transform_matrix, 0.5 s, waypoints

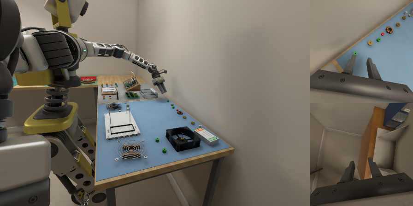R 80 -667 228, -7 -40 -91, -90 -37 24, 40. L 625 267 88, 36 -46 -82, -78 -63 1, 33. Base. Camera 190 -723 399, 32 88 -36, 94 -33 5
right matrix: 0.436 -0.897 -0.074 0.080 -0.836 -0.372 -0.403 -0.667 0.334 0.238 -0.912 0.228; gripper: 0.040
left matrix: 0.518 -0.777 0.358 0.625 -0.630 -0.629 -0.455 0.267 0.579 0.010 -0.815 0.088; gripper: 0.033
base: 0.000 0.000 0.000

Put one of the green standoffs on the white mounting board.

right matrix: 0.591 -0.776 0.221 0.214 -0.717 -0.631 -0.297 -0.611 0.370 0.018 -0.929 0.208
left matrix: 0.580 -0.695 0.425 0.662 -0.561 -0.719 -0.410 0.257 0.591 -0.001 -0.807 0.058
